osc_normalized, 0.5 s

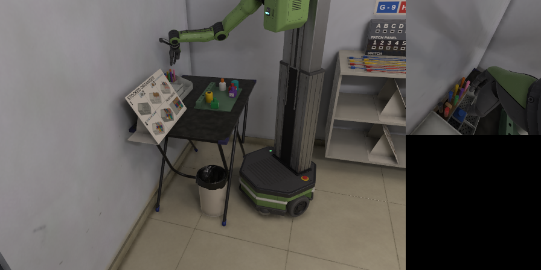R 468 -588 930, 22 -7 -97, -59 -80 -7, 31, tips 15 23 125, 24 70 125, 7 70 126, -10 40 66. Base. Camera 1168 1352 1628, -35 -77 -53, -89 45 -6

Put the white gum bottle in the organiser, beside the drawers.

[-0.411, 0.128, -0.157, -0.128, 0.118, 0.120, 0.22, -0.001, -0.016, 0.000, 0.000, 0.018, 0.000, 0.000, 0.025, 0.000, 0.000, 0.000, 0.000, 0.000, 0.000, 0.000]
